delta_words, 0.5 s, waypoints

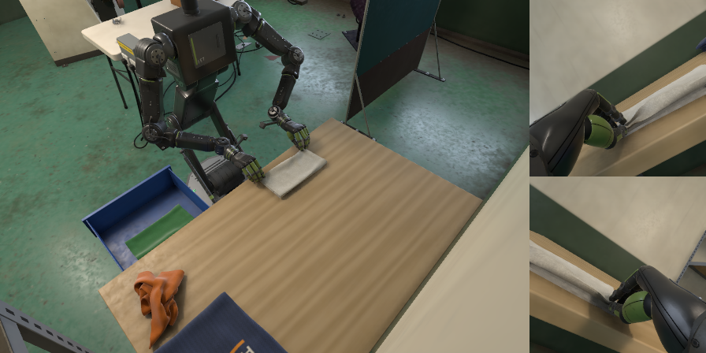R -63 1027 890, 57 65 -49, 43 -75 -50, 0, tips 15 38 125, 22 52 126, 3 50 125, -13 47 122, -27 49 109. L 119 1026 1049, 40 66 -64, -43 75 50, 0, tips 17 -38 124, 23 -53 126, 2 -50 126, -12 -47 122, -28 -49 110. Base. Camera 1849, -3 76 65, 100 5 0

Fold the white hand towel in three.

R left 20 down 1 away 21 tipnear 3 ccw 1 tipright 3t504535482i497478490m502492495r500501500l500500500 L left 23 down 2 away 24 tipnear 3 ccw 1 tipright 2t502469485i495523489m503510494l500499500 B500500500
